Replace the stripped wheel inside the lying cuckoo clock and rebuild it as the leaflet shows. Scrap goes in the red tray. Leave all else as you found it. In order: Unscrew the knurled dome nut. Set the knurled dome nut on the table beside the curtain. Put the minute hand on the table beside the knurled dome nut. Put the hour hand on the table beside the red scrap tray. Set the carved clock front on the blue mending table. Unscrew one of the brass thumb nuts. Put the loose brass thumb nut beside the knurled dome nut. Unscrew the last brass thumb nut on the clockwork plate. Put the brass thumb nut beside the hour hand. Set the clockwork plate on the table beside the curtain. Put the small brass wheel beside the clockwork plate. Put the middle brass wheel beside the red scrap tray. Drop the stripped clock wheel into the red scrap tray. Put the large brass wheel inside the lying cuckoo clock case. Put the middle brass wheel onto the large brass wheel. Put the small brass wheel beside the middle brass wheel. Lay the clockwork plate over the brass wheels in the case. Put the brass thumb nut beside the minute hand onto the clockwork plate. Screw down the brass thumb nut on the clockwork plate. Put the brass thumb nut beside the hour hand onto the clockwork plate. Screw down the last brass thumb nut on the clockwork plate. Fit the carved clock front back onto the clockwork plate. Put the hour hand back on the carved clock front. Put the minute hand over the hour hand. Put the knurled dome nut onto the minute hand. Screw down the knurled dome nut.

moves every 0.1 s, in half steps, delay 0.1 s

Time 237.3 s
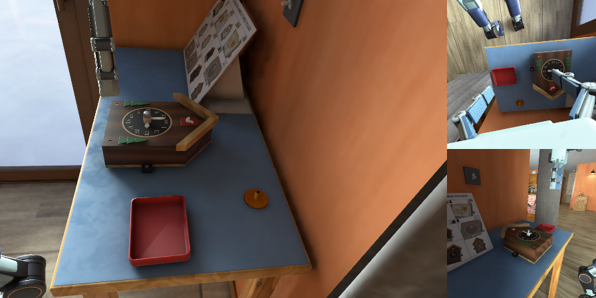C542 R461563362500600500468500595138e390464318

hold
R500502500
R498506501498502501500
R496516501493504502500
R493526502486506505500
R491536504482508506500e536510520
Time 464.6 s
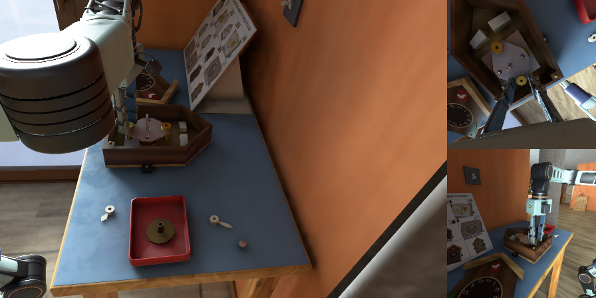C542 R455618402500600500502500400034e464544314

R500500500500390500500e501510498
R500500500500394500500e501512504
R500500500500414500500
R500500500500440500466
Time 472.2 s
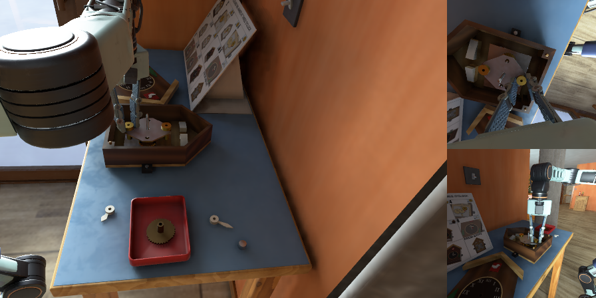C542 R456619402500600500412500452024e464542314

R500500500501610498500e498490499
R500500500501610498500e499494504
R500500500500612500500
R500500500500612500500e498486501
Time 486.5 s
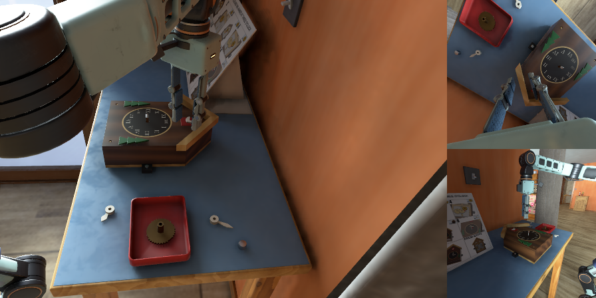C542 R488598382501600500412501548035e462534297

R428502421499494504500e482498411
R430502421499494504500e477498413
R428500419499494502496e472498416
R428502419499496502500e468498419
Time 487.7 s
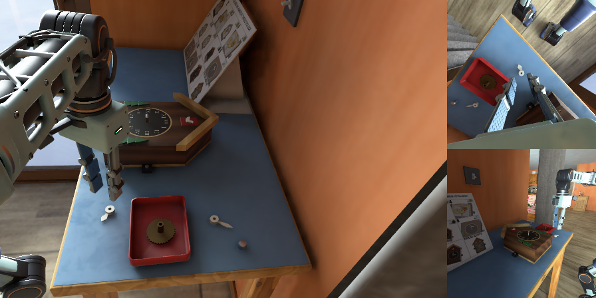C542 R458618348500600500407500538031e450543260

R500532500
R500518500
hold
R500500500500498500500
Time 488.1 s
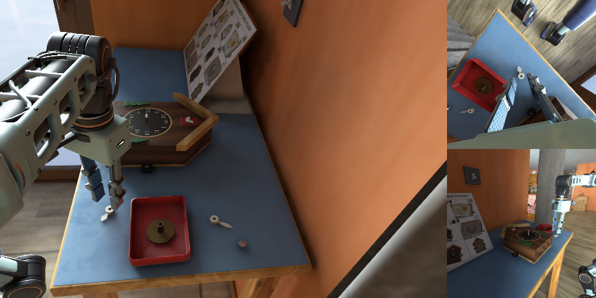C542 R457622348500600500407500538031e450544260

hold
hold
hold
R500518500500496500500e502516501
R501534498500492500500e502528501
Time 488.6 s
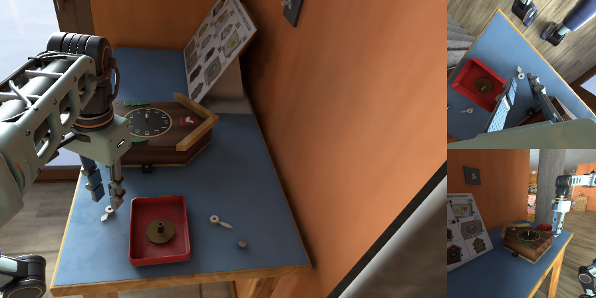C542 R458623348500600500407500537031e450546260

R500536500500494500500
R500528500500496500500
R500516500
hold
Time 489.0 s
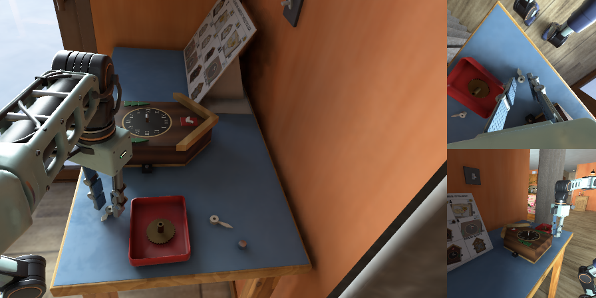C542 R458630348500600500406500533031e451549260

hold
R500500500500500500469
hold
hold
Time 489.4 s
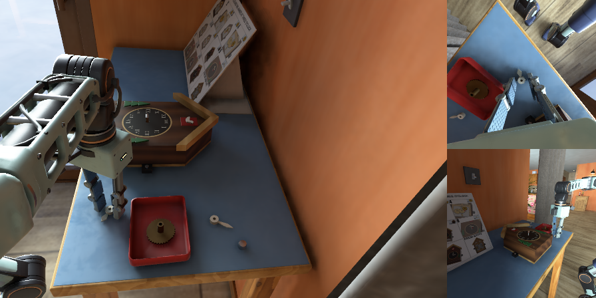C542 R458630348500600500405500533027e451549260

hold
hold
hold
hold
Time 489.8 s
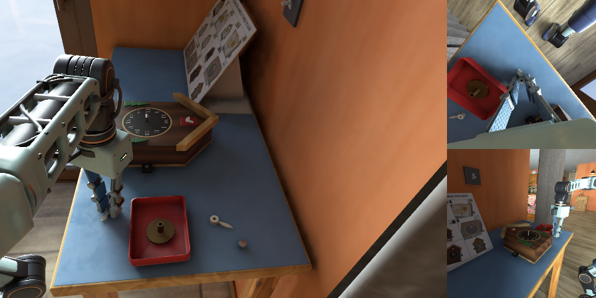C542 R458630348500600500405500533017e451549260

hold
R500480500
R500458500
R500432500500496500500e495470495
R500414500500490500500e493464494
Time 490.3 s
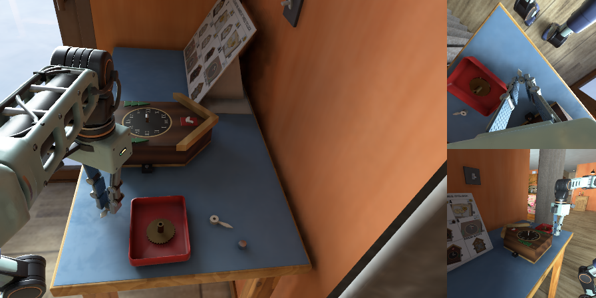C542 R458624348500600500405500532017e450545260

R501404504500484500500e495452503
R501404513499482502500e500452515
R505422536499480502500e515460539
R511446561499480502500e529472563
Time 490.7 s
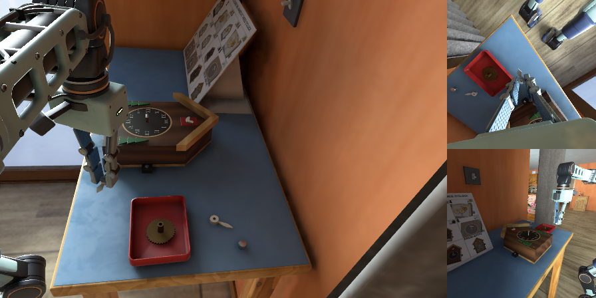C542 R458604350500600500402500521017e450535263

R515472585498480499500e541486587
R518490598500482500500e541494596
R518500604501482498500e536498598
R516500604502482499500e528502596
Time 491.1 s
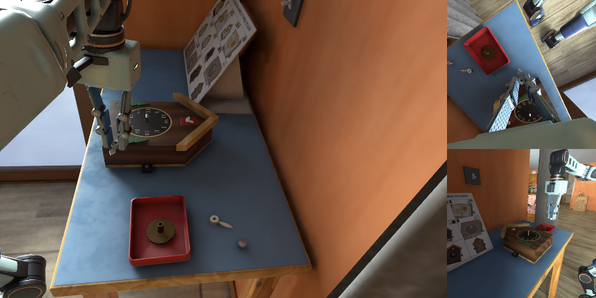C542 R461598368499600499400499507017e459533284

R516500604502482499500e522506597
R519500602502484499500e516506597
R517502600502484499500e509506598
R515506591502484499500e504508588
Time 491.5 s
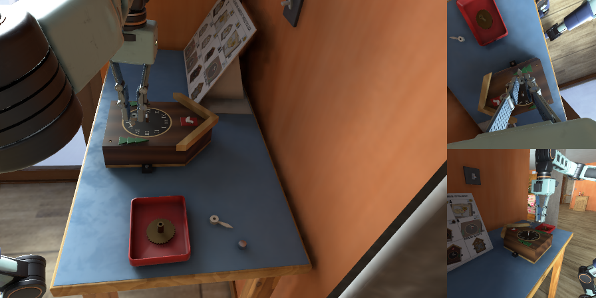C542 R465598391499600499400499493017e463534306

R511518567502488499500e501512558
R508528539503494497500e501516533
R504532516
R501530504
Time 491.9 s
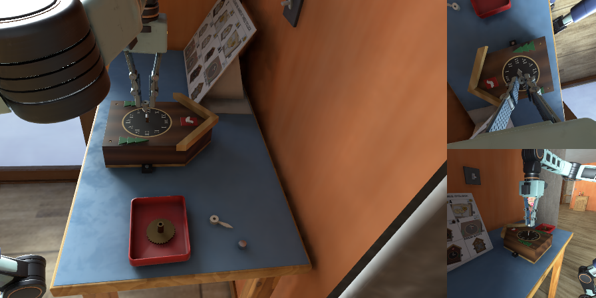C542 R467601403500600499401500486017e463536315

hold
R501504498
hold
hold
